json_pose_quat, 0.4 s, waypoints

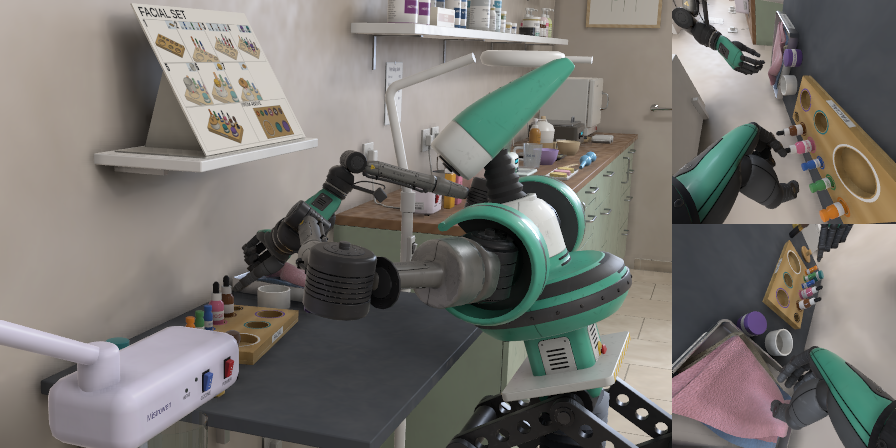R 615 -261 892, 34 -28 -90, 25 95 -20, 26, tips 15 26 124, 21 68 125, 4 67 125, -13 67 122, -27 70 109. L 577 136 907, 73 20 -66, -26 97 1, 23, tips 15 -20 124, 15 -74 126, 6 -43 74, -10 -40 66, -21 -39 60. Base. Camera -240 1652 1343, 38 -91 -18, -92 -39 2
{"right": {"position": [0.615, -0.261, 0.892], "rotation": [0.190, 0.106, 0.968, -0.122], "gripper": 0.026, "thumb": [0.015, 0.026, 0.124], "index": [0.021, 0.068, 0.125], "middle": [0.004, 0.067, 0.125], "ring": [-0.013, 0.067, 0.122], "little": [-0.027, 0.070, 0.109]}, "left": {"position": [0.577, 0.136, 0.907], "rotation": [0.411, -0.119, 0.902, 0.057], "gripper": 0.023, "thumb": [0.015, -0.020, 0.124], "index": [0.015, -0.074, 0.126], "middle": [0.006, -0.043, 0.074], "ring": [-0.010, -0.040, 0.066], "little": [-0.021, -0.039, 0.060]}, "base": [0.000, 0.000, 0.000]}

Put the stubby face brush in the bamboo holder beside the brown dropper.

{"right": {"index": [0.021, 0.067, 0.125], "ring": [-0.013, 0.068, 0.122], "little": [-0.027, 0.069, 0.109]}, "left": {"position": [0.504, 0.280, 0.903], "rotation": [0.417, 0.053, 0.907, -0.021], "index": [0.014, -0.074, 0.126]}}
